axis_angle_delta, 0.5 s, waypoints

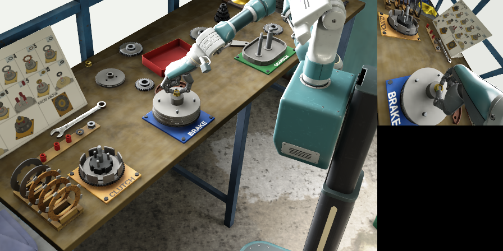R 500 -102 956, 0 -1 -100, 90 44 0, 6, tips 18 32 106, 18 62 108, 6 44 63, -10 42 56, -22 41 51. Base. Camera -76 1145 2044, 29 -69 -67, -91 -42 3

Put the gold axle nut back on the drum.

position: -0.2 0.0 -0.1; rotation: 0.00 0.00 -1.00 60.4; gripper: 0.0; thumb: 0.0 1.0 -0.5; index: 0.2 -1.1 -0.7; middle: 0.0 0.1 -0.1; ring: 0.0 0.1 -0.1; little: 0.0 0.0 0.0
base: 0.0 0.0 0.0
